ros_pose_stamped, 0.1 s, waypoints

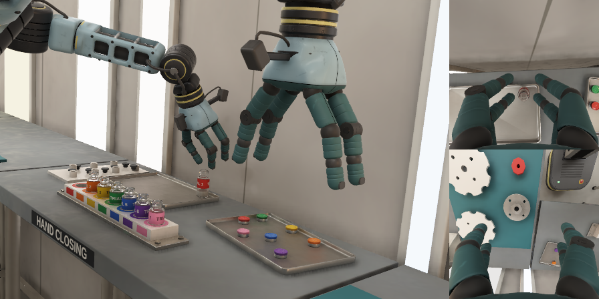R 315 -495 213, 0 0 -100, 0 100 0, 112, tips 19 -66 131, 19 66 131, -19 66 131, -19 -66 131. L 668 1 93, 44 -6 -90, -13 -99 0, 32, tips 19 24 131, 19 -24 131, -19 -24 131, -19 24 131. Base. Camera -165 -859 332, 70 69 -18, 71 -70 7
right_pose: {position: {x: 0.3154, y: -0.4953, z: 0.2135}, orientation: {x: 0.000, y: -1.000, z: -0.001, w: 0.001}}
right_gripper: {position: 0.1117}
right_thumb: {thumb_x: 0.0186, thumb_y: -0.0658, thumb_z: 0.1312}
right_index: {index_x: 0.0186, index_y: 0.0657, index_z: 0.1312}
right_middle: {middle_x: -0.0186, middle_y: 0.0657, middle_z: 0.1312}
right_ring: {ring_x: -0.0186, ring_y: -0.0657, ring_z: 0.1312}
left_pose: {position: {x: 0.6683, y: 0.0011, z: 0.0927}, orientation: {x: 0.972, y: -0.065, z: 0.226, w: 0.015}}
left_gripper: {position: 0.0320}
left_thumb: {thumb_x: 0.0186, thumb_y: 0.0241, thumb_z: 0.1312}
left_index: {index_x: 0.0186, index_y: -0.0241, index_z: 0.1309}
left_middle: {middle_x: -0.0186, middle_y: -0.0238, middle_z: 0.1308}
left_ring: {ring_x: -0.0186, ring_y: 0.0237, ring_z: 0.1309}
base: {forward: 0.0000, left: 0.0000, turn_left: 0.000}

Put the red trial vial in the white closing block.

right_pose: {position: {x: 0.3153, y: -0.4951, z: 0.2135}, orientation: {x: 0.000, y: -1.000, z: -0.001, w: 0.001}}
left_pose: {position: {x: 0.6688, y: 0.0011, z: 0.0781}, orientation: {x: 0.973, y: -0.067, z: 0.222, w: 0.015}}
left_gripper: {position: 0.0323}
left_thumb: {thumb_x: 0.0186, thumb_y: 0.0246, thumb_z: 0.1312}
left_index: {index_x: 0.0186, index_y: -0.0242, index_z: 0.1308}
left_middle: {middle_x: -0.0186, middle_y: -0.0239, middle_z: 0.1308}
left_ring: {ring_x: -0.0186, ring_y: 0.0238, ring_z: 0.1309}
base: {forward: -0.0002, left: 0.0002, turn_left: 0.000}
